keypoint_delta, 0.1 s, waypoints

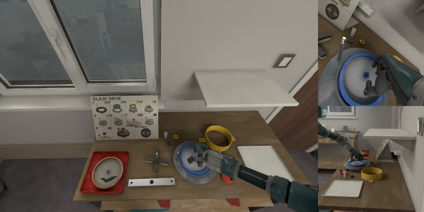R 211 754 340, -4 100 0, -3 -1 100, 28, tips 15 17 107, 17 75 108, 7 44 69, -10 41 61, -22 40 55. Base. Camera 821, 0 71 71, 100 0 0

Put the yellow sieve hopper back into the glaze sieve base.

R499490500502501504502501495t501501500i500501500m500500504r500500502l500500501 B500500500
